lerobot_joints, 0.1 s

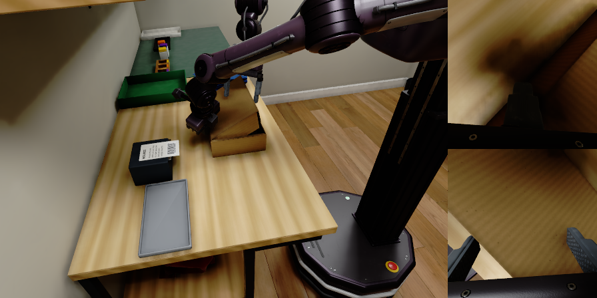R joints 100 49 -117 111 -54 -5 96, 475 -156 128, 18 20 -96, 81 -58 3, 101. L joints 82 -5 -125 40 -35 33 111, 611 -85 52, 1 -45 -89, -69 -65 32, 0. Torso joints 776. Base. Camera 606 658 548, -6 -78 -62, -99 12 -6
{"right_j1.pos": 99.8, "right_j2.pos": 48.6, "right_j3.pos": -117.1, "right_j4.pos": 111.4, "right_j5.pos": -54.2, "right_j6.pos": -4.5, "right_j7.pos": 95.9, "right_grip.pos": 91, "left_j1.pos": 82.5, "left_j2.pos": -5.1, "left_j3.pos": -124.6, "left_j4.pos": 40.1, "left_j5.pos": -34.6, "left_j6.pos": 33.3, "left_j7.pos": 111.4, "left_grip.pos": 0, "t1.pos": 776.4, "forward.pos": 0.0, "left.pos": 0.0, "turn_left.pos": 0.0}

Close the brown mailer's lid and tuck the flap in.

{"right_j1.pos": 100.6, "right_j2.pos": 48.8, "right_j3.pos": -118.9, "right_j4.pos": 112.5, "right_j5.pos": -51.8, "right_j6.pos": -7.5, "right_j7.pos": 96.8, "right_grip.pos": 91, "left_j1.pos": 82.7, "left_j2.pos": -5.0, "left_j3.pos": -124.4, "left_j4.pos": 40.7, "left_j5.pos": -34.8, "left_j6.pos": 33.3, "left_j7.pos": 111.6, "left_grip.pos": 3, "t1.pos": 773.4, "forward.pos": 0.0, "left.pos": 0.0, "turn_left.pos": 0.0}
